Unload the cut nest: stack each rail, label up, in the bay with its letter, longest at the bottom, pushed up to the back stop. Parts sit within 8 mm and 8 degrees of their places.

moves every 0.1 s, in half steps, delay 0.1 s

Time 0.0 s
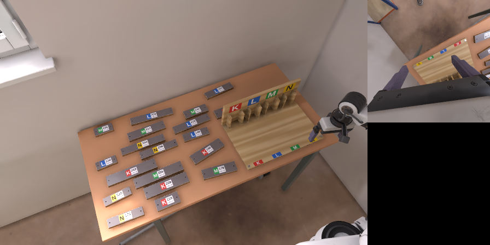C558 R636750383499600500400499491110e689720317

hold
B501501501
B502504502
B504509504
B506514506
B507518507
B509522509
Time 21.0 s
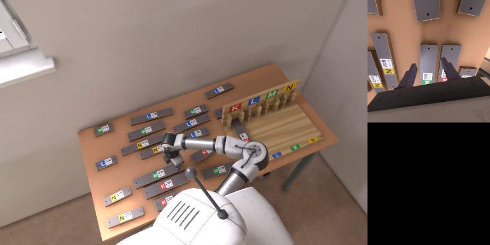C558 R475816388501600500558500419062e558733359

R430500473500528502500e449510541
R446502479500522502500
R468512488500514500500
R484520494500506500500
R494514498
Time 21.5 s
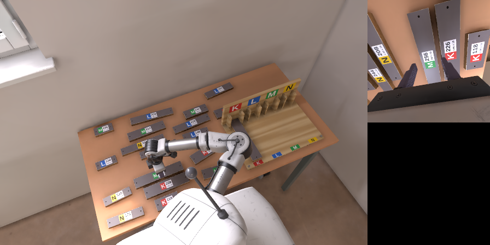C558 R459817382500600500538500407062e545734370

hold
R500500500
hold
R500502500
R496514500
R492528500
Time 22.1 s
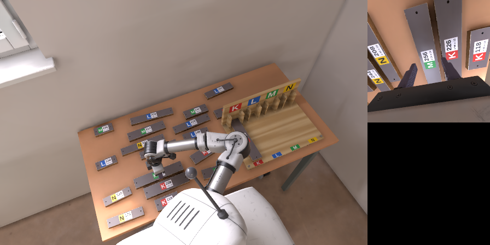C558 R458819381500600500537500407062e544735370

R492534500
R496534500
R498528500
R498522500
R498518500
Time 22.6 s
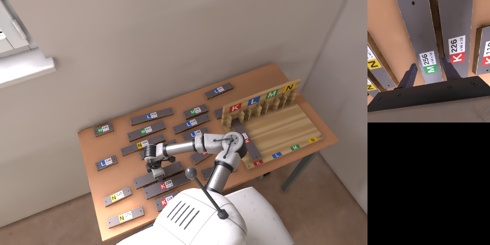C558 R456828381500600500537500407062e542740373

R500516502500500500460
R502512502500500500460
R500506500500500500460
R500502500
R500500500500500500460
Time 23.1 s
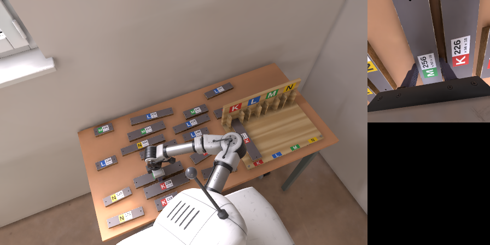C558 R456831381500600500537500407052e541742373

R500500500500500500490
R500500500500500500490
R500500500500500500490
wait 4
R500482500
R500464500
R502454500
R506454500500498500500
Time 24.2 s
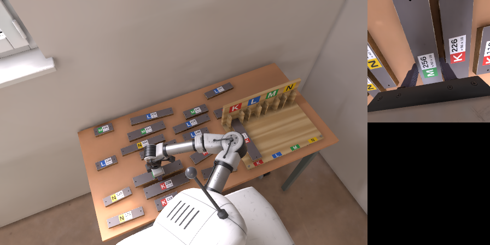C558 R456826381500600500537500407052e542740373

R518468502500494500500
R532484504500488500500
R554488511500480500500
R572486515500474500500
R588484517500470500500
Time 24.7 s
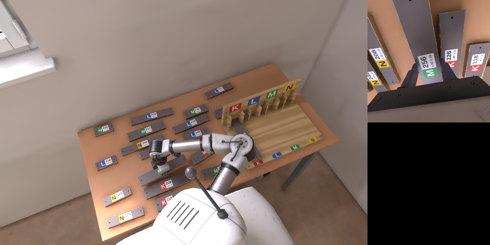C558 R466819383500600500548500412052e549735367

R598482519500466500500
R604480520500464500500
R604480520500462500500
R604480522500462498500
R602482521500462498500
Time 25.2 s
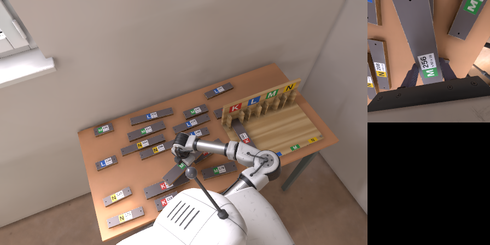C558 R493814389499600500574501433052e568731347

R602482521500462500500e541504429
R604480522500462500500
R604480522500462500500
R602480521500462500500
R602480521500462498500
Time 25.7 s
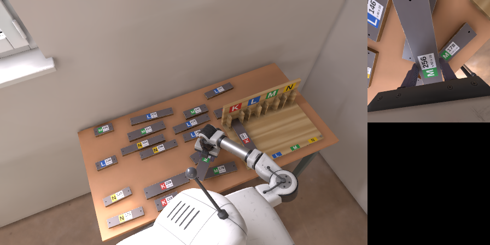C558 R521809394499600500593501463052e578731328

R604480522500462498500
R604480522500464500500
R604480522500464500500
R604480524500462500500
R604478524500462500500
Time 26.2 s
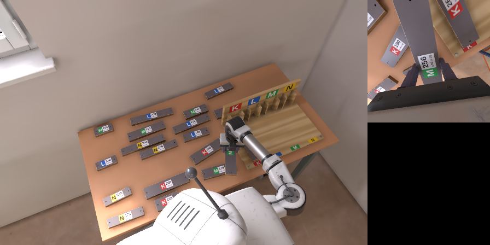C558 R550804400500600500600500497052e582732317

R602478521502462498500
R600480519502464498500
R588484519500468500500
R572486515500474500500
R550490513500480498500
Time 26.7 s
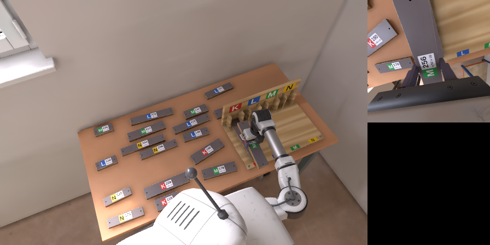C558 R576799405499600500596501529052e583735315

R532492506500488498500
R514496502
R504498500502498500500
hold
R500500500500500500500
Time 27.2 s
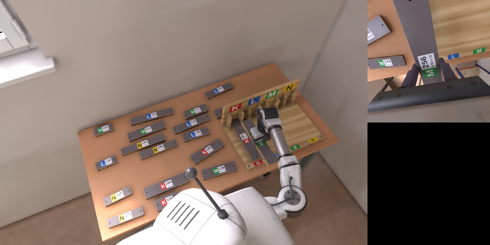C558 R582798406500600500593500537052e583735316

hold
B501496500
B502491500
B503484500
B505478500
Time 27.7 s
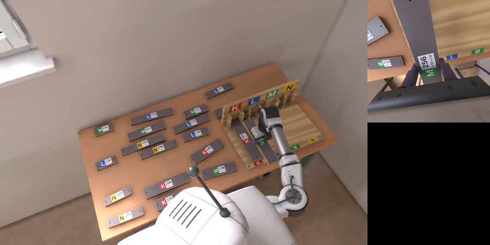C558 R584798408500600500593500537052e585735317

B506472500
B507467500
B508464500
B509462500
B509460500
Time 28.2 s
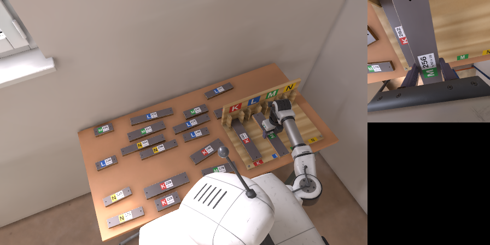C558 R599798417500600500593500537052e598735325

B509459500
R500498500 B509460500
B509462500
B508466500
B507470500
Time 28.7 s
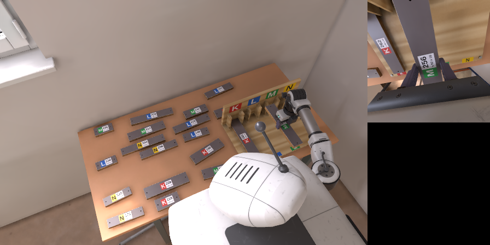C558 R617798430500600500593500537052e616735338

B506474500
B504479500
B503485500
B502492500
hold
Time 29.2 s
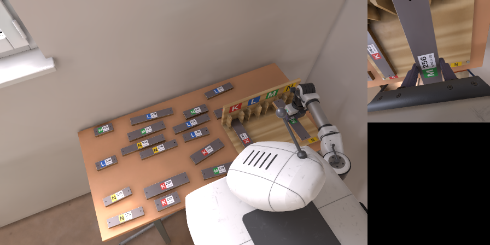C558 R627798437500600500593500537052e627735346

hold
hold
hold
hold
R498514504
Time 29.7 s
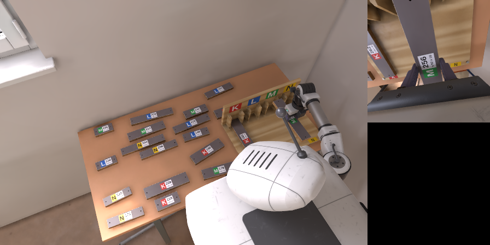C558 R627798437500600500593500537052e628735346

R496530510
R494548516
R494558520
R494564522
R492564522
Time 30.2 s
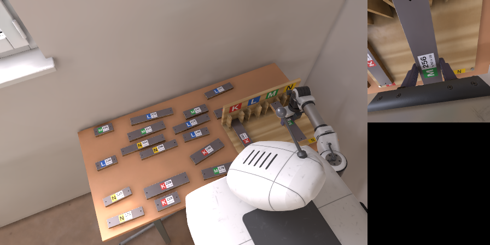C558 R625810440500600500593500536052e628740350

R492564522
R494562522
R494552520
R494536518
R496522514
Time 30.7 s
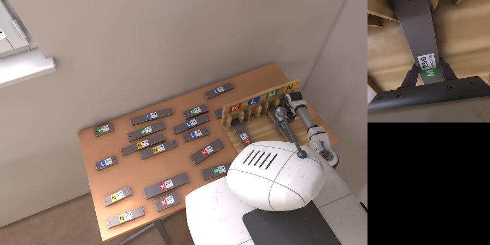C558 R623826446500600500593500537052e626749356

R496510510500500500515
R498504506
hold
hold
hold
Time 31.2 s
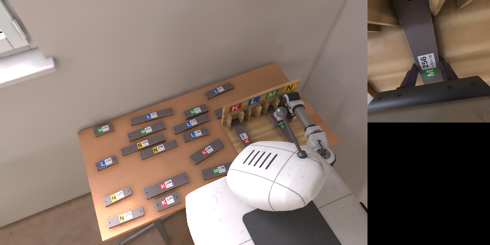C558 R623828448500600500593500537061e625751359

hold
hold
hold
R500482500
R496462500
R482446498500504500500
